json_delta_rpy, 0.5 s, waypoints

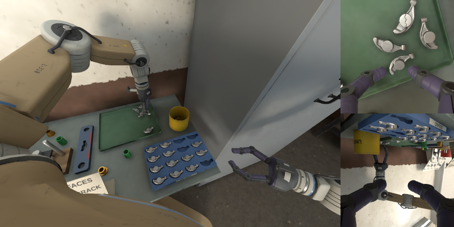R 340 -91 948, 8 98 -18, -100 8 0, 30, tips 0 -24 146, 0 23 146. L 480 353 865, 0 0 -100, 92 38 0, 30, tips 0 24 146, 0 -23 146. Base. Head 25 47. Camera 96 33 1347, 62 29 -73, 42 -91 0

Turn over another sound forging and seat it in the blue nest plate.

{"right": {"position": {"x": 0.3, "y": 0.3, "z": 0.0}, "grip": 0.25, "index": {"index_x": 0.0, "index_y": 0.1, "index_z": -0.1}}, "left": {"position": {"x": 0.7, "y": 0.3, "z": -22.8}, "rotation": {"roll": 0.0, "pitch": -0.1, "yaw": 0.0}, "grip": 0.16, "thumb": {"thumb_x": 0.0, "thumb_y": -5.0, "thumb_z": 0.0}, "index": {"index_x": 0.0, "index_y": 5.0, "index_z": 0.0}}, "base": {"forward": 0.1, "left": -0.2, "turn_left": 0.0}, "head": {"pan": -0.2, "tilt": 0.0}}
